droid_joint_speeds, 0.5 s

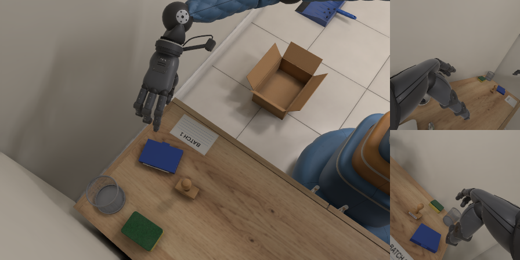R joints 18 63 5 65 106 -53 -57, 537 -615 199, 40 13 -91, 86 28 42, 73, tips 17 15 108, 30 112 117, 6 97 114, -16 86 109. L joints 42 24 -17 101 67 -68 36, 569 96 303, -8 -80 -59, -98 19 -11, 96, tips 17 13 122, 29 -106 124, 6 -107 125, -18 -107 121. Torso joints 384. Camera 790 -288 972, -31 -27 -91, -62 78 -2

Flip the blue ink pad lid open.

[-0.08, -0.06, 0.22, 0.08, -0.10, -0.06, 0.04, 0.15, 0.000, 0.000, 0.000, 0.001, 0.014, -0.003, 0.000, 0.014, 0.005, -0.003, 0.036, -0.002, 0.02, 0.05, -0.01, 0.10, 0.00, 0.02, 0.06, 0.00, 0.000, 0.000, 0.000, 0.000, 0.000, 0.000, 0.000, 0.000, 0.000, 0.000, 0.000, 0.000, -0.091]
